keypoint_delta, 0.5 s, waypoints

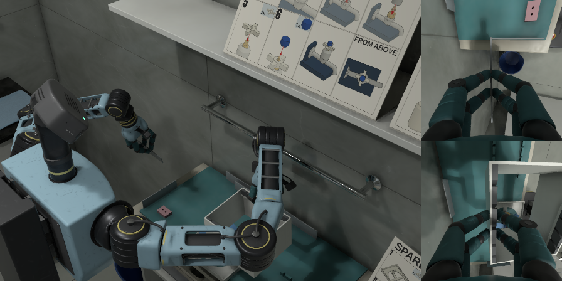R 104 1047 1084, -5 100 -5, -71 -7 -70, 2, tips 19 -8 129, 19 10 131, -19 10 131, -19 -8 130. L -271 1084 1420, 24 94 23, -69 33 -64, 0, tips 19 6 131, 19 -7 130, -19 -7 130, -19 7 130. Camera 1264, -3 60 80, 100 5 0

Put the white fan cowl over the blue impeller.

R422506575494499495501499501t500533476i500453453m500453452r500544456 L499500500500500500500500500t500487494i500522487m500521488r500478487
